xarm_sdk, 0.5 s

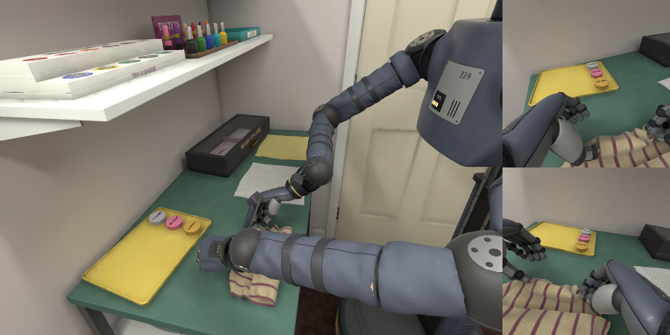R 559 63 504, 29 38 -88, 87 -48 8, 0, tips 13 50 122, 21 59 125, 5 59 124, -12 55 122, -28 57 110. L 638 165 514, -12 -50 -86, -97 24 0, 50, tips 15 -14 124, 21 -79 125, 4 -79 125, -13 -80 121, -28 -81 109. Base. Camera 524 623 1021, 8 -86 -50, -100 -6 -6
right.set_servo_cartesian([558.8, 63.5, 504.3, 175.0, -27.8, 63.4])
right.set_gripper_position(0)
right.move_thumb(12.8, 50.0, 122.0)
right.move_index(20.5, 59.4, 125.3)
right.move_middle(4.7, 59.4, 124.4)
right.move_ring(-12.3, 54.9, 121.9)
right.move_little(-27.7, 57.1, 109.6)
left.set_servo_cartesian([638.1, 164.8, 514.0, -179.9, -31.2, -103.9])
left.set_gripper_position(440)
left.move_thumb(15.0, -14.3, 124.1)
left.move_index(21.3, -78.7, 125.2)
left.move_middle(3.8, -79.2, 125.1)
left.move_ring(-12.6, -79.6, 121.4)
left.move_little(-27.7, -81.1, 109.4)
base.move(0.0, 0.0, 0.0)

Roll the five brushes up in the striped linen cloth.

right.set_servo_cartesian([559.2, 62.9, 504.5, 175.0, -27.8, 63.3])
right.set_gripper_position(1)
right.move_thumb(18.7, 73.9, 108.0)
right.move_index(19.8, 43.4, 119.1)
right.move_middle(4.9, 52.7, 121.5)
right.move_ring(-12.3, 55.4, 122.0)
right.move_little(-27.6, 57.2, 109.5)
left.set_servo_cartesian([635.0, 155.8, 513.4, -184.9, -22.9, -103.8])
left.set_gripper_position(385)
left.move_thumb(15.1, -17.4, 124.1)
left.move_index(21.4, -75.7, 125.2)
left.move_middle(3.8, -77.2, 125.1)
left.move_ring(-12.6, -77.0, 121.3)
left.move_little(-27.7, -78.6, 109.4)
